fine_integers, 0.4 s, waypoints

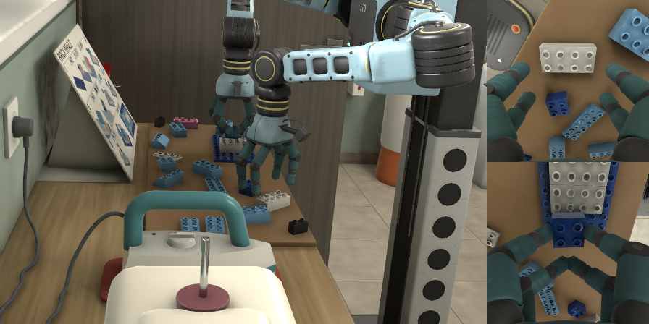R 402 54 79, 1 -1 -100, -100 1 -1, 25, tips 19 -20 130, 19 21 131, -19 5 126, -19 -5 126. L 362 318 57, 0 -1 -100, 79 61 0, 76, tips 18 46 131, 19 -46 131, -19 -46 131, -19 46 131. Base. Camera 583 1559 506, -13 -94 -31, -99 12 6
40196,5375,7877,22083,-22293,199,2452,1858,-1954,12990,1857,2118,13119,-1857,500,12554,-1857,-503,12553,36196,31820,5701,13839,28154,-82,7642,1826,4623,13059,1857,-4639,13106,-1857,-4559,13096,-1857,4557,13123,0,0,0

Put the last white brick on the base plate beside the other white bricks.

39342,6379,6590,21719,-22654,31,973,1858,740,11782,1857,-1978,10717,-1857,-1595,11089,-1857,1592,11088,36231,31758,5715,13839,28152,-81,7607,1825,4604,13061,1857,-4606,13108,-1857,-4513,13082,-1857,4591,13121,6,-11,1
